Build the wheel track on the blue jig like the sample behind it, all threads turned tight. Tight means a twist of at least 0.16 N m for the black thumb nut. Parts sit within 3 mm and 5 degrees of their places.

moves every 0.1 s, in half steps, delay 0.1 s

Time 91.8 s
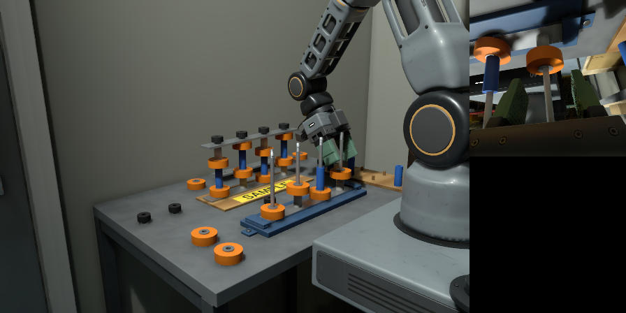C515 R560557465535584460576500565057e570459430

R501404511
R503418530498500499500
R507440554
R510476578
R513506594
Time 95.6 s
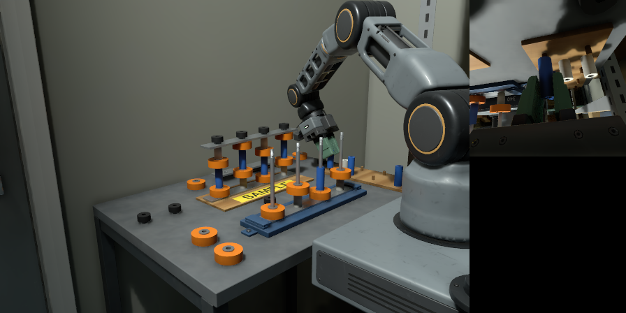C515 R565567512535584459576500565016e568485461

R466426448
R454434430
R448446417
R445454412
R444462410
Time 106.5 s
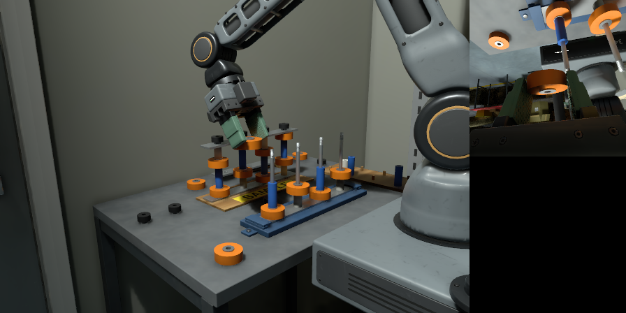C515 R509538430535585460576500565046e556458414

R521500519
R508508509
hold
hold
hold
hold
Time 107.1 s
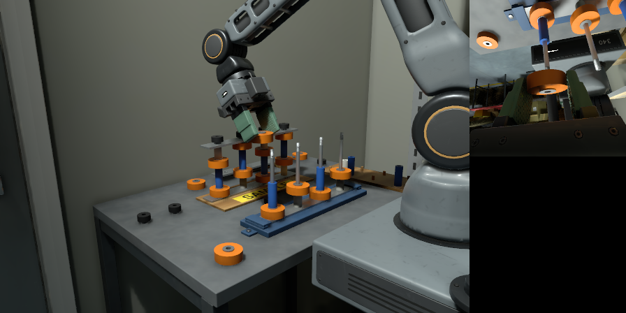C515 R513537433535584460575500566046e559457414

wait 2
R513502485
R523502471
R524504470
R517506478
R510508488
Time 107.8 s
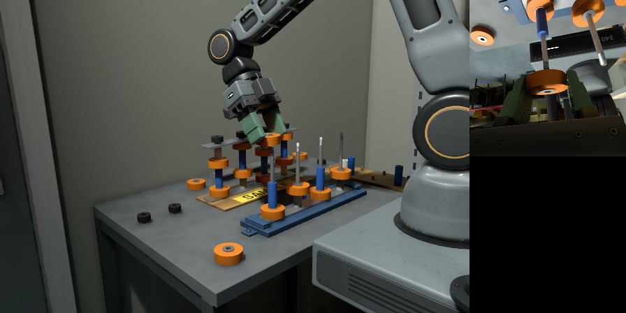C515 R516538429535585460575500566046e563455412

R506508495
R502510501
R500516500
R500528500
R500536500
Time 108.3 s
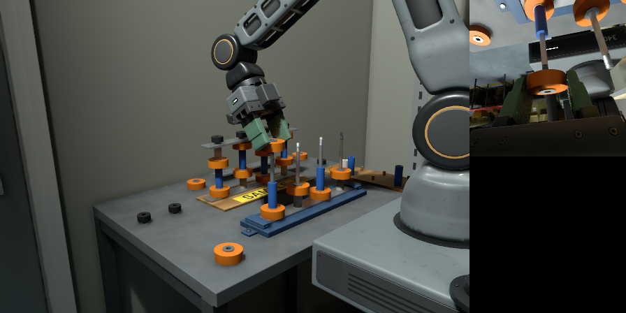C515 R518541427535584460575500566046e563455411

R499526502
hold
hold
R501508498
R503502497
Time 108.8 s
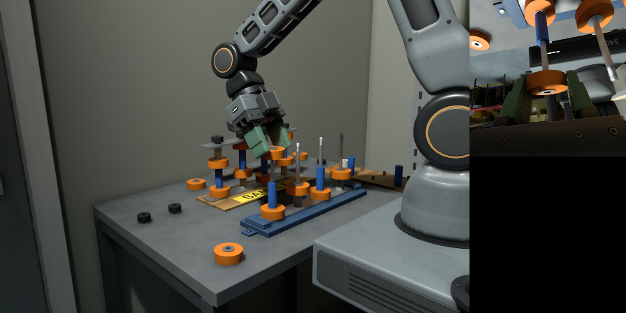C515 R518544427536584459575500566046e561456412

R502502499
R504502501
R503502503
R501502504
R497502503
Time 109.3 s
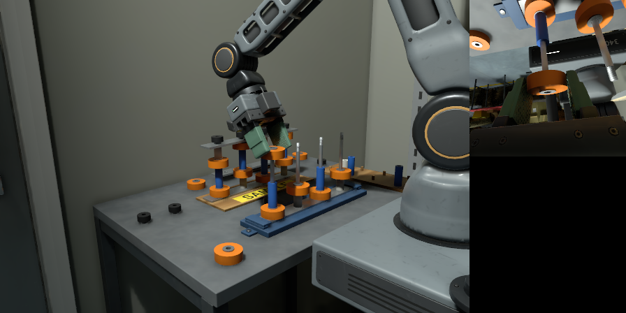C515 R518544427535584459575500566046e562456412

R496502501
R497500497
R499500496
R501504498
R502510501
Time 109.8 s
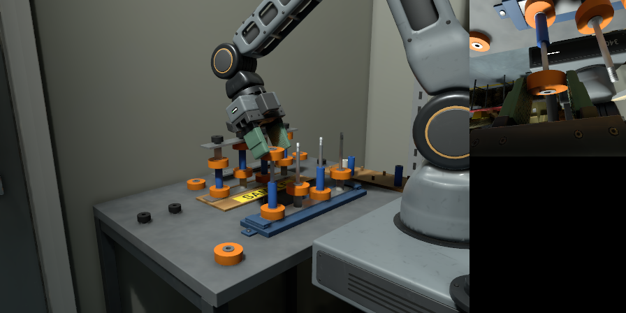C515 R517544427536584460575499566046e561456412

R502510501
hold
hold
R498506499
R496502501
R498502501
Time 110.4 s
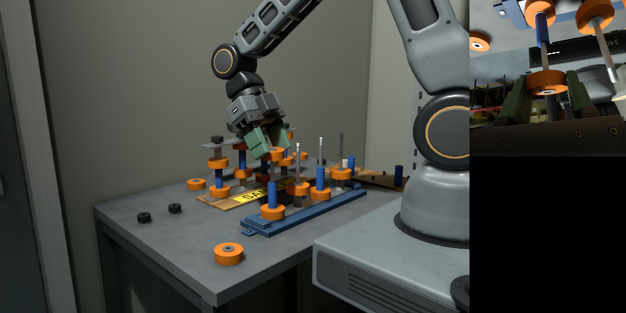C515 R518544427536584460575499566046e561456412

R499502504
R503500503
R506498502
R505498497
R504498495
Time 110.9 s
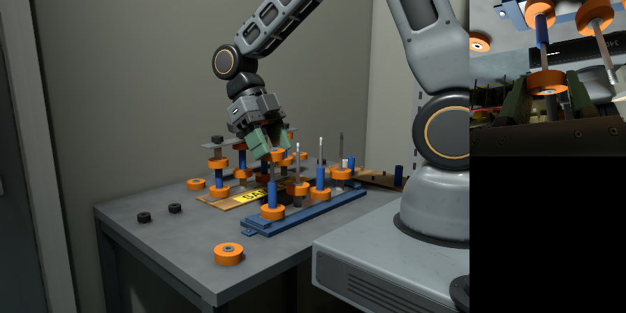C515 R518545427535584460576500566046e561456412

R499500496
R497500495
R499504498
R500506500
R502506501
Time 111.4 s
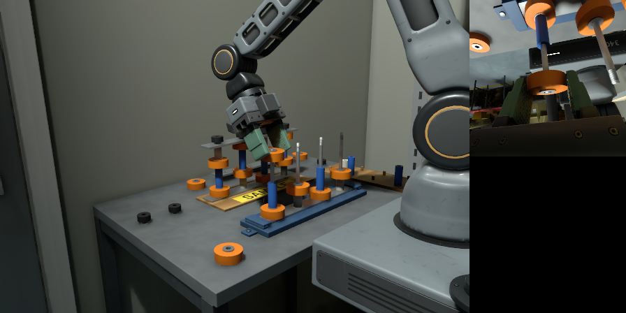C515 R518545427535585460575499566046e561456412

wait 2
R500500500
R500502500
R500512500
R500524500
R500536500
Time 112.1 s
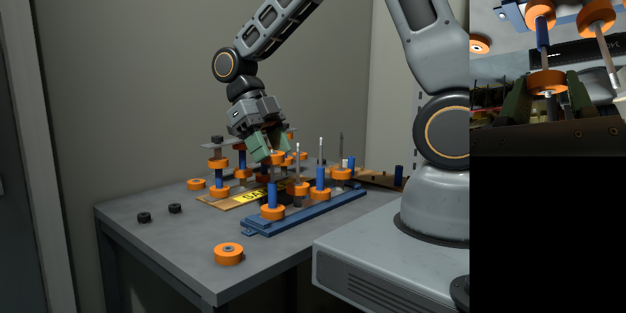C515 R518547427535584460575500566046e560456413

R500542500
R500538500
R500524500500500500510
R500510500
hold
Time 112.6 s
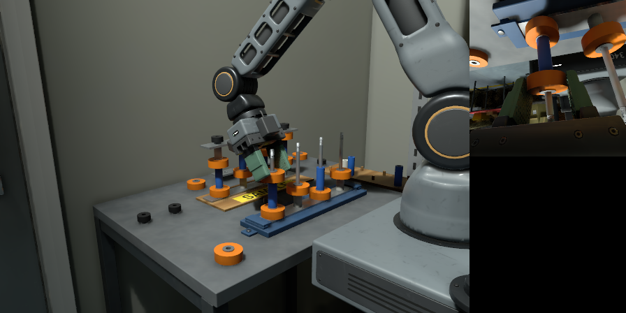C515 R518556427536584459575500566046e556459416

R500500500
hold
hold
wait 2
R500484500
R499462502500502500503
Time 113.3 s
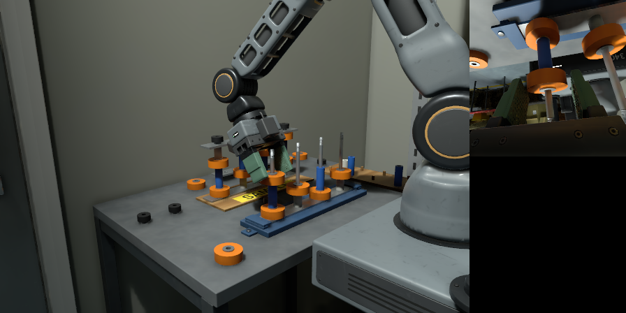C515 R518556427536584460575500566056e555459416

R496432507500508500500
R489414516500516500500
R473412534500524500500
R456424556498532499500
R441446576498540499500
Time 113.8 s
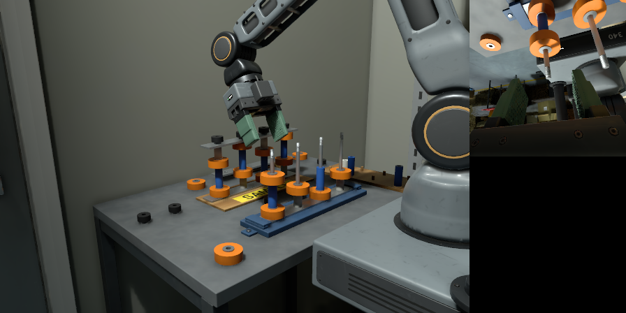C515 R514537432530585455583500555059e562456413

R435466585500544500500
R431482590500548500500
R431492592500550500500
R430504594500552500500
R427512595500554500500
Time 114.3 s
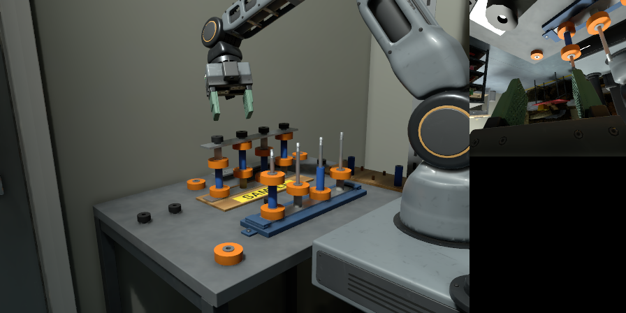C515 R498530452512584447598500522059e554463426

R428524593499556502500
R431536590499556502500
R437552585500554500500
R443568577500550500500
R452588563502548501500
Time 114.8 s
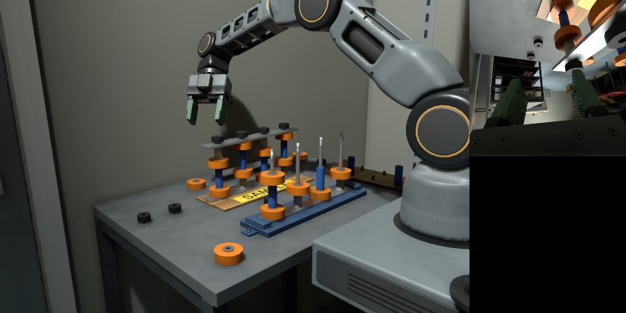C515 R479538477484584448595499470059e545478441

R462598549502544501500
R475604534502538501500
R485600523499532502500
R492580512500522500500
R496554505502514501500
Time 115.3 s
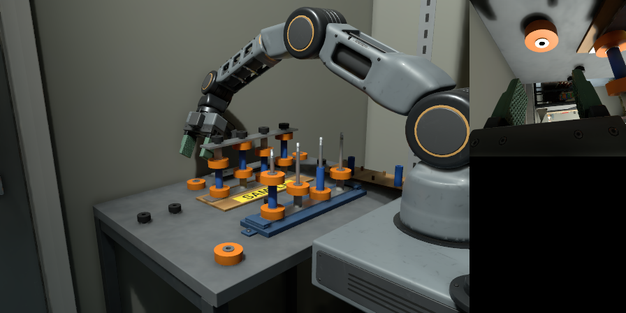C515 R472562487468584456580499440059e541490449

R498528501
hold
hold
hold
R501510498
R499524496
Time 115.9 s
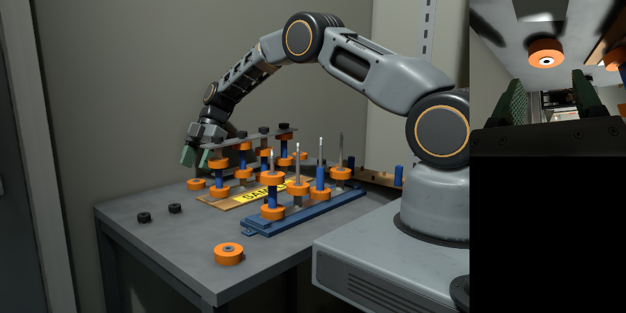C515 R471567487466584458578500437059e540492450

R497540495
R499546496
R501540498
R500526500
R500514500
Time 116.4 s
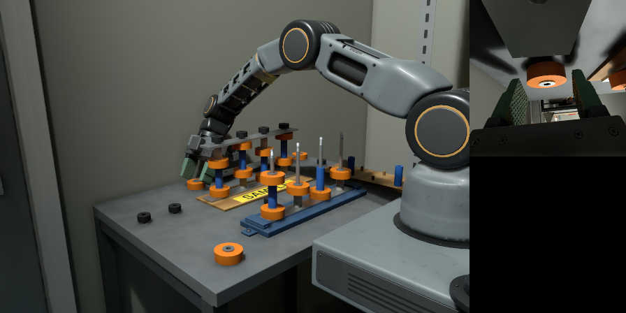C515 R471576486466584458578500437059e539496451

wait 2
R500498500500500500460
R500498500500500500460
R500500500500500500460
hold
R500500500500500500460
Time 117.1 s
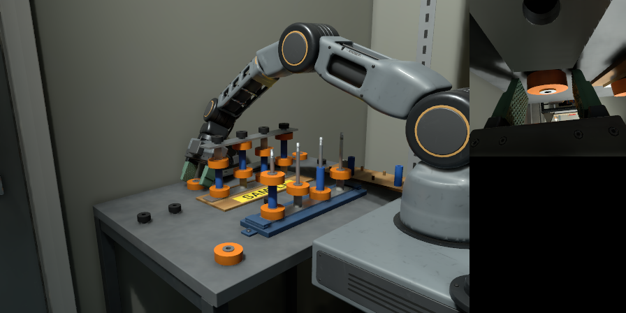C515 R471578486466584458578500437054e539497452

R500500500500500500460
R500500500500500500490
R500500500500500500490
R500500500500500500490
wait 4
R500484500
R502464501500496500500
R504434499500488500500
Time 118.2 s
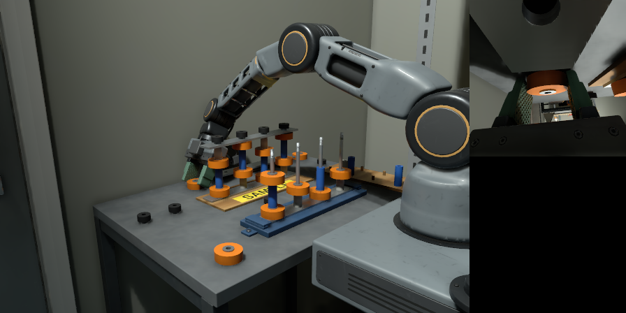C515 R471577486466584458578500437046e539496451

R509410497500480500500
R519394491500472500500
R529394486498466499500
R541404483498462499500
R550414480498460499500
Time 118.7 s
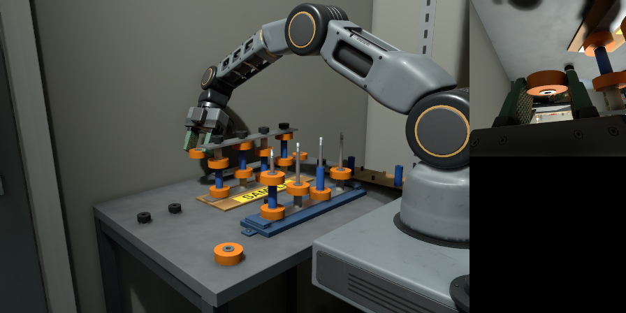C515 R475554484475584452589500454046e542488448

R562426473500460500500
R570440469500460500500
R579454467498460499500
R583466467499460498500
R588476466501460498500
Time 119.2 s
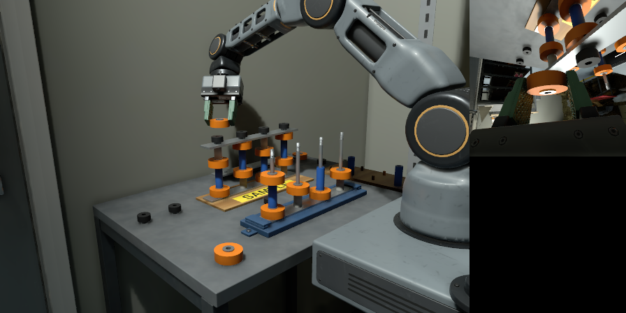C515 R491536478492584447599501487046e549476442

R591486463500460500500
R593494463498460499500
R594498464499460498500
R601500462501460498500
R607502457500460500500
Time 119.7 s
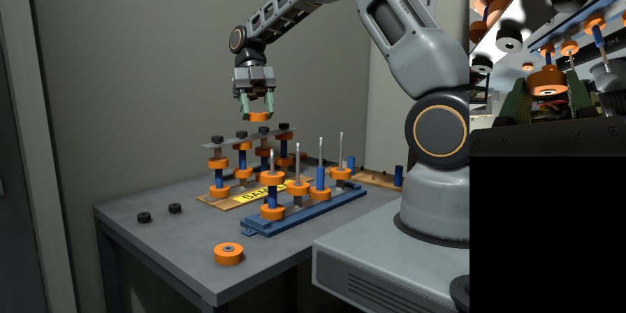C515 R515533469512584447598500522046e559464433

R604508458500464500500
R598516460499468498500
R574524470499478498500
R543524484500488500500
R519518493500494500500
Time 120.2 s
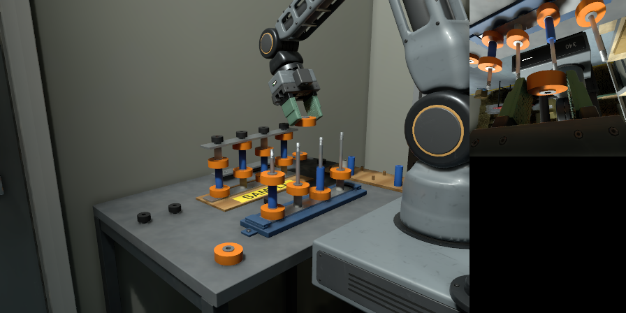C515 R539535459526584453587500549046e570456421

hold
hold
hold
hold
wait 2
R509502484
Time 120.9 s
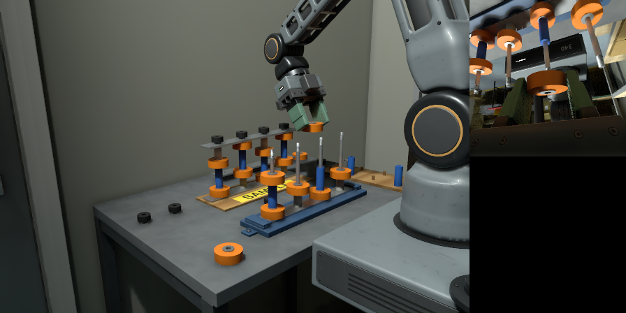C515 R542538459528584454586500551046e570455421

R517502470
R521504466
R516504474
R508506486
R502508494
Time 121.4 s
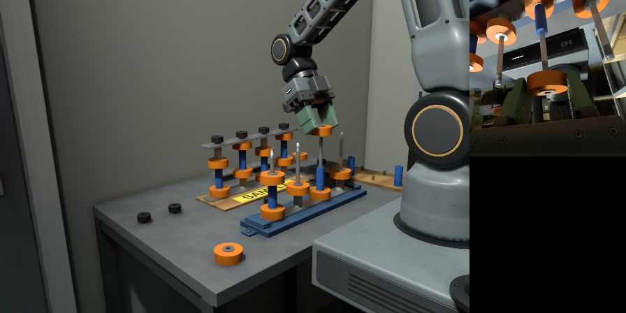C515 R546539452528584454586500551046e573453416

R500512500
R499516502
R500528500
R500536500
R500526500
